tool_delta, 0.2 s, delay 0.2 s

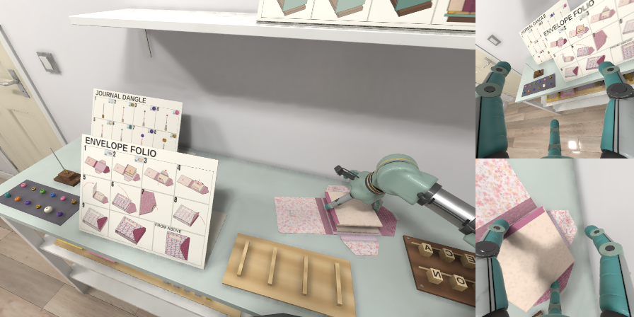R 367 543 500, 2 85 53, 89 -26 38, 139, tips 0 -85 145, 54 32 152, -74 43 145. L -481 311 181, 8 42 91, 99 5 -11, 142, tips 0 82 147, 71 -41 147, -71 -41 147. Base. Camera 607, 0 62 79, 100 0 0

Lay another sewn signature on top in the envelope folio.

R487493523501500498485t500503501i499499500m503496502 L500500500500500500500 B500500500
